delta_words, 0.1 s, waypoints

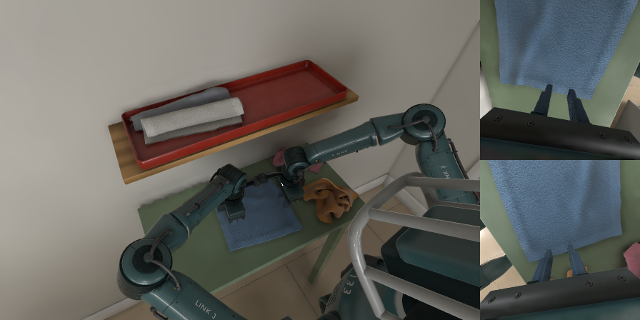R 134 770 513, -5 100 7, -33 -8 94, 30. L -37 771 453, -5 100 7, 32 8 -94, 30. Base. Camera 836, -1 75 67, 100 1 0

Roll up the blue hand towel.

R right 10 down 2 near 28 tipnear 2 cw 1 tipright 2 L right 13 down 1 near 24 tipnear 2 cw 1 tipright 1 B500500500
